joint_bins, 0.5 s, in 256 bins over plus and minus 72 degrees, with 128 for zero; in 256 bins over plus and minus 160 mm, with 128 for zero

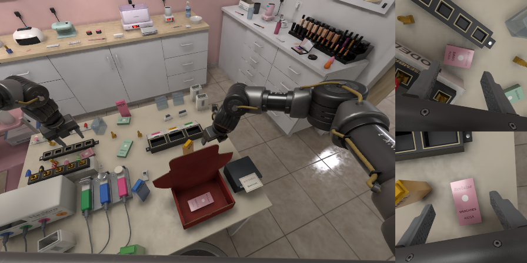R joints 80 13 -101 86 -61 -21 -51, 583 -56 130, 29 16 -94, 49 -87 0, 83. L joints 91 51 -124 65 -56 8 -28, 562 562 131, 8 7 -99, 69 -72 0, 63. Torso joints 889. Base. Camera 125 1 739, 63 1 -78, 2 -100 0

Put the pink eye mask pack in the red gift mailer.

116 123 122 108 144 128 112 192 109 119 129 108 141 133 126 204 128 128 128 128
